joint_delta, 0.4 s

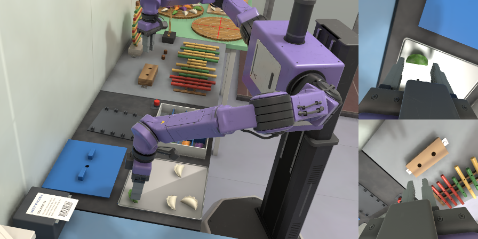R joints 153 82 31 107 61 112 -145, 440 -440 162, 0 0 -100, -77 -64 0, 18. L joints 116 36 42 89 -52 -63 46, 580 236 44, 13 -3 -99, -18 -98 0, 58. Torso joints 684. Base. Camera 726 1117 926, -23 -79 -57, -97 22 9

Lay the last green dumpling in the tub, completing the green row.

R499499500499501499500500 L494498497498490513498500 B500500500
